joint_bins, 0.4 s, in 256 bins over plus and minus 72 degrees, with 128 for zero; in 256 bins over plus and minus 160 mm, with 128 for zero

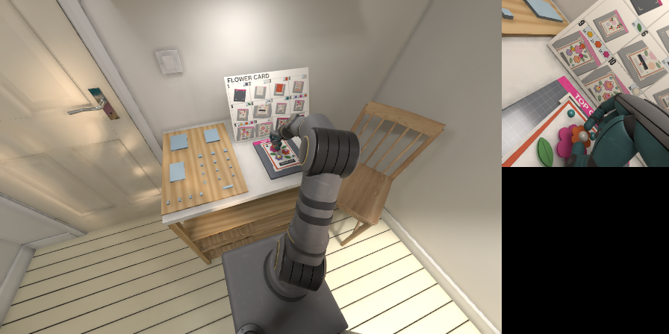R joints 32 24 8 99 31 27 -54, 541 -155 29, 0 -1 -100, 100 8 0, 11, tips 15 22 91, 14 55 92, 6 37 55. Torso joints 430. Base. Head -18 50. Camera 13 135 578, 61 -20 -77, -31 -95 0

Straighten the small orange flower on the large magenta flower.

128 128 128 129 129 127 127 0 128 128 128 128 128 128 128 128 128 128 128 128 128 128 128
